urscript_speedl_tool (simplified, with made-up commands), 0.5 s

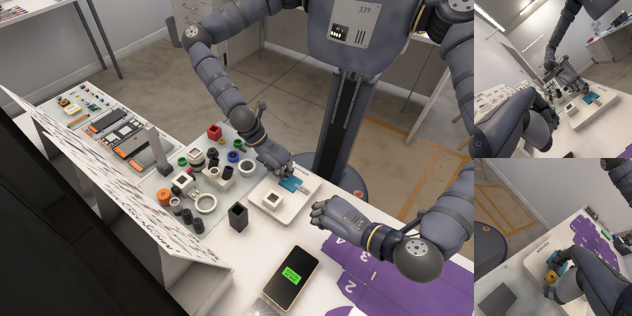R 89 714 565, 0 100 0, 90 0 -44, 34, tips 15 22 125, 24 71 125, 7 71 125, -10 41 64, -22 40 58. L 169 607 336, -33 87 38, 57 50 -65, 0, tips 21 -44 80, 18 -47 124, 6 -44 74, -10 -40 66, -22 -39 60. Base. Camera 754, -4 75 66, 100 5 0

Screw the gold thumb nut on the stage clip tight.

right: speedl(in_tool([-0.002, -0.004, -0.001, 0.01, -0.01, -0.71]), a=5)
right: rq_move(170)
right: set_thumb([0.001, 0.002, 0.000])
right: set_index([0.000, 0.000, 0.000])
right: set_middle([0.000, -0.002, 0.000])
right: set_ring([0.000, -0.002, 0.002])
right: set_little([0.001, -0.003, 0.005])
left: speedl(in_tool([0.000, 0.000, 0.000, 0.00, 0.00, 0.00]), a=5)
left: rq_move(255)
left: set_thumb([0.000, 0.000, 0.000])
left: set_index([0.000, 0.000, 0.000])
left: set_middle([0.000, 0.000, 0.000])
left: set_ring([0.000, 0.000, 0.000])
left: set_little([0.000, 0.000, 0.000])
set_base([0.000, 0.000, 0.000])
